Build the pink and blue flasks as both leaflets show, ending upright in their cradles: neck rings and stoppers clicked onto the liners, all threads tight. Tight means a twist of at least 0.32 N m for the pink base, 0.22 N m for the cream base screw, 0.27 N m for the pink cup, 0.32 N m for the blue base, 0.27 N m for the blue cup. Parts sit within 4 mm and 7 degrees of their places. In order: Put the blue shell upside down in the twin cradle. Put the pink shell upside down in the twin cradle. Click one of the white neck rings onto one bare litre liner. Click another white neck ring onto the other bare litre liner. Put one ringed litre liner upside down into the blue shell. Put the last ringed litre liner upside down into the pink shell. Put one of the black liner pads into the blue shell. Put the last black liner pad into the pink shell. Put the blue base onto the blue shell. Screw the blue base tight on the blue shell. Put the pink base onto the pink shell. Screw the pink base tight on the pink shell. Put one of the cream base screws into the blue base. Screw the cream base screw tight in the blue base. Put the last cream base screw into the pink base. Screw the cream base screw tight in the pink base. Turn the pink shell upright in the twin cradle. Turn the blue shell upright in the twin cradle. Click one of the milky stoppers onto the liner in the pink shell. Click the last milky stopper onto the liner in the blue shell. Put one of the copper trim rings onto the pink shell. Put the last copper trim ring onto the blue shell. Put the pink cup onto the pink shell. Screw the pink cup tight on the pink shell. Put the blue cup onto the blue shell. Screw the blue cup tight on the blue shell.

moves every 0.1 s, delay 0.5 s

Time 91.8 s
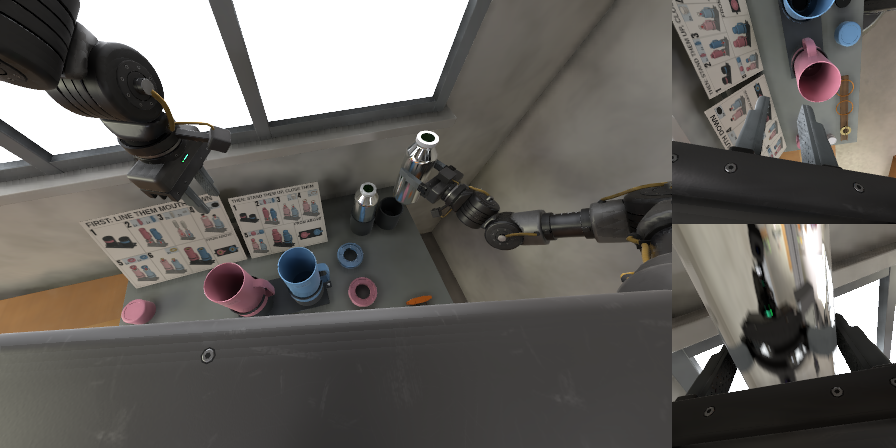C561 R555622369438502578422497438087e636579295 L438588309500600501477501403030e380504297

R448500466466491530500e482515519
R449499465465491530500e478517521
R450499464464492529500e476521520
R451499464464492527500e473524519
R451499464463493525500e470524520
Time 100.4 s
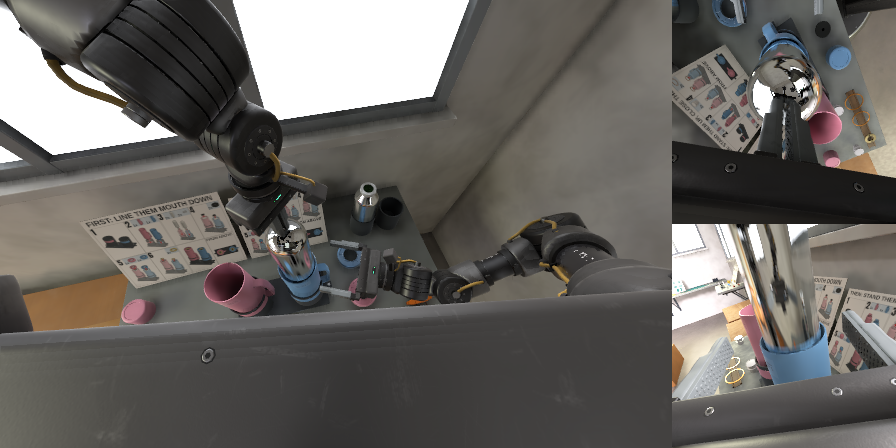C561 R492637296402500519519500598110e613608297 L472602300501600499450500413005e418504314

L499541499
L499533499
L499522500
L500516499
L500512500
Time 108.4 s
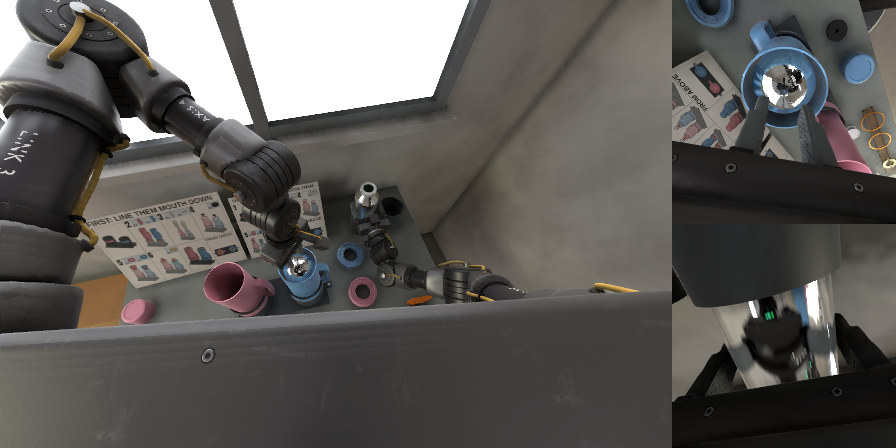C561 R526680375476500597403500476088e576636281 L472638300501600500450500413030e426538327

R493456498499499509500 L471460524500488501500
R486462496495498519500 L471459524500488501500
R475470494491496531500 L472459525500487501500
R467476492488494541500 L471460525500487500500e472474473
R462479490485494546500 L471460525500488500500
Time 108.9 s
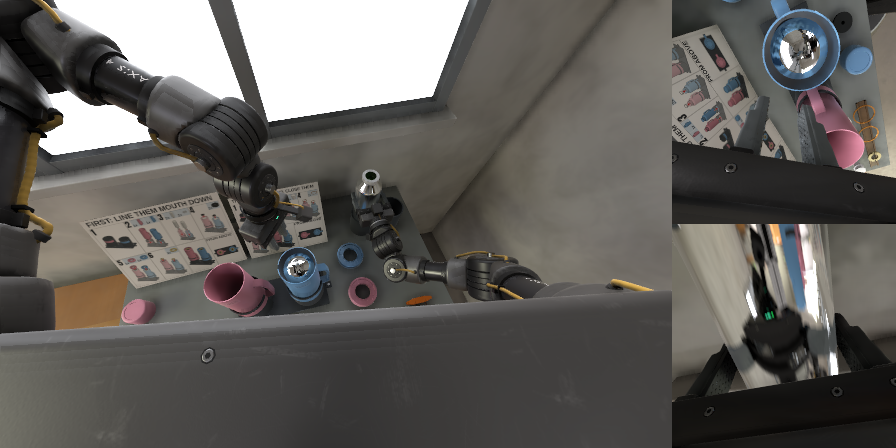C561 R526662375476501597403500476088e590630286 L463625309501600500463500407030e410525322

R461478490484494548500e485506499 L471460524500488500500
R461478490482494548500 L471460524500488501500
R461479490481494548500 L472460524500487501500e495473477
R462479490480494547500 L473461524500488501500e500472479
R461478489479493547500 L474462523500489501500e502478483
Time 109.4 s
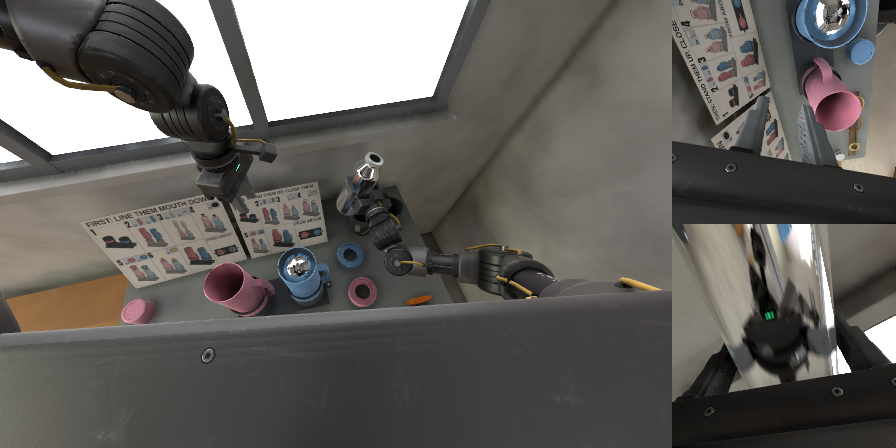C561 R516644372470501596413458474088e593628288 L448604322501600500485500401030e392511309

R462479489478493546500 L479470518500491501500e502487490
R461479490476493546500 L485479513500493501500e504488492
R461479490475494544500 L492490507e504491495
R461478490473494544500
R462479489473494543500
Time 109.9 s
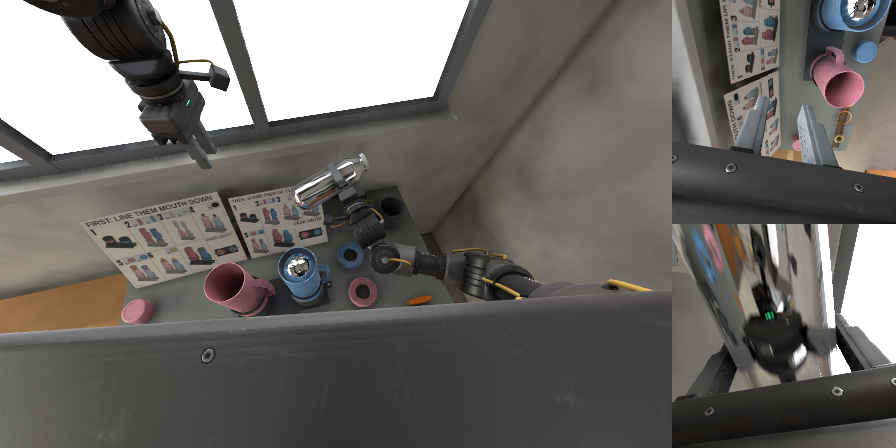C561 R496633368459501591480402492088e584632287 L433583335501600500506500400030e386498296

R463479489473493542500
R465481490474494539500e473503495
R470482492476495534500
R477487493482496526500
R485491495488497517500
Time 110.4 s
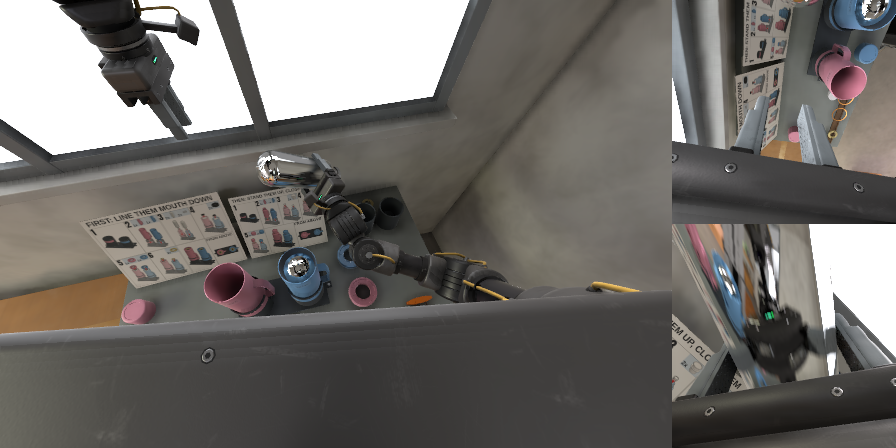C561 R476623362448502585555424535088e571635284 L427574340500600499516499401030e387493293

R493495497494498509500
hold
hold
hold
B499500501
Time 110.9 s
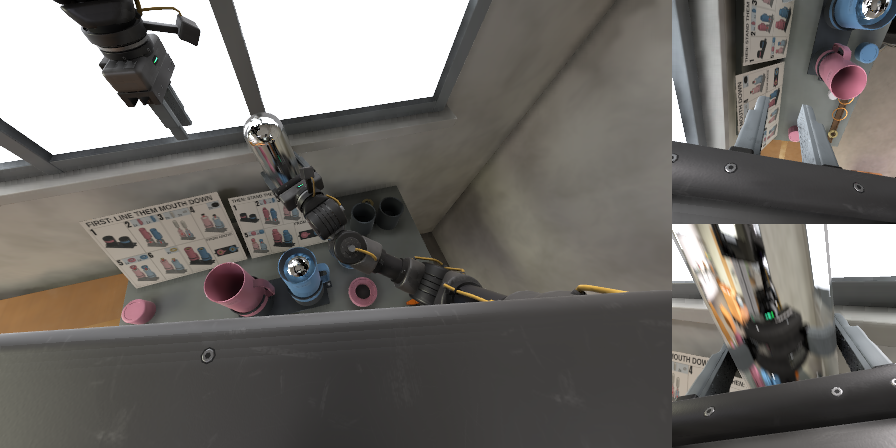C561 R459614358439501580579491560088e557637281 L427574340500600499516499401030e388493293

B492500510
B480500525
R498497496501500500500 L498498495 B465499541
B453498553
B445497564
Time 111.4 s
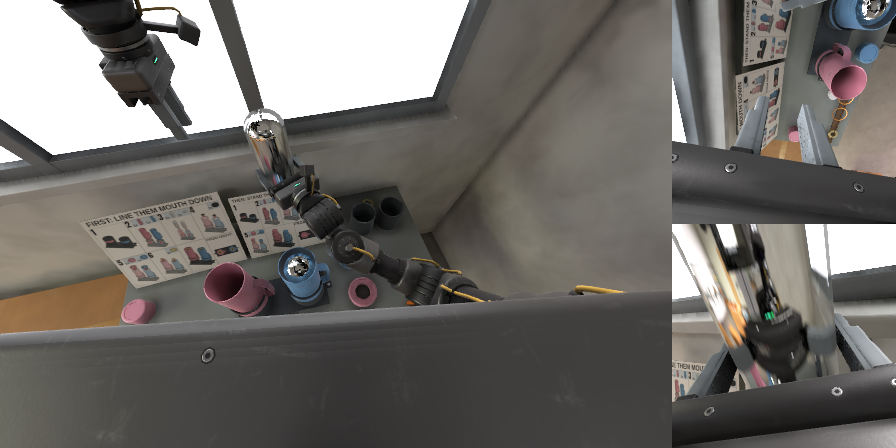C561 R457613358438500578578501562088e555637280 L427574340500600499516500401030e387493293

R499496493 L499497492501499500500 B441497569
R501498497 B442497567
L504500502500500500500 B447497562
B456498553
B470499536
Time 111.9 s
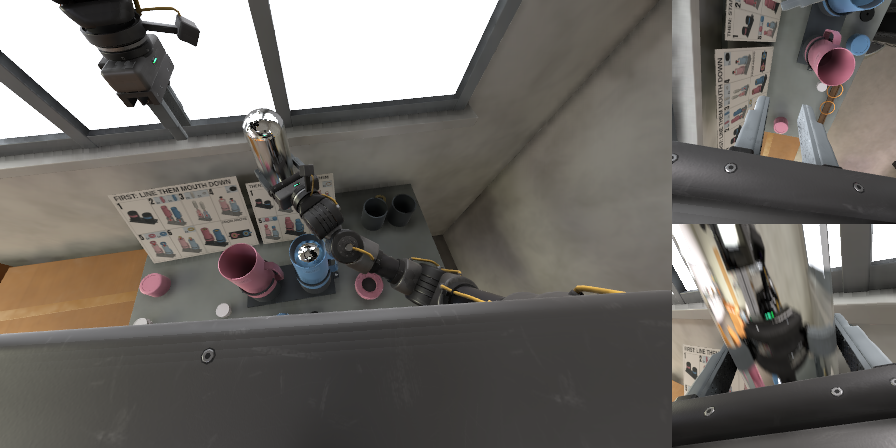C561 R457613357438501578578501562088e555637278 L426575340500600499516499401030e387493291

R502501503 L501501504 B484500518
L502502506
R504503507
L503502506
hold
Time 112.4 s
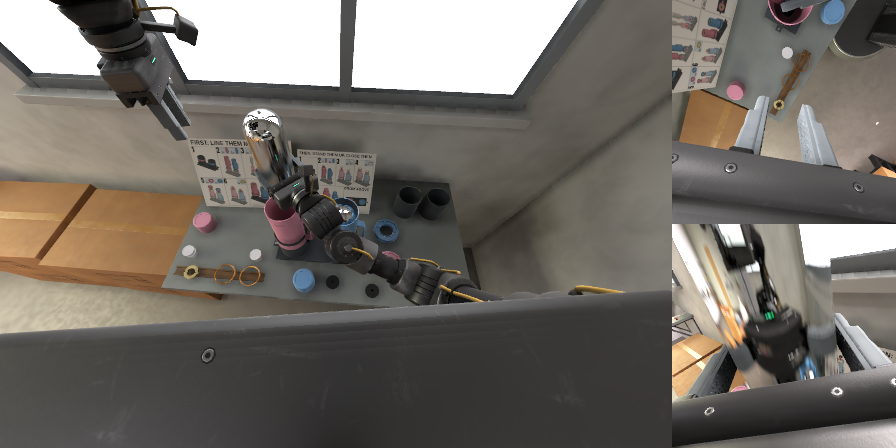C560 R457612358438500579579500562088e555637282 L426574340500600500517500401030e387494294

hold
hold
hold
R501500502
hold
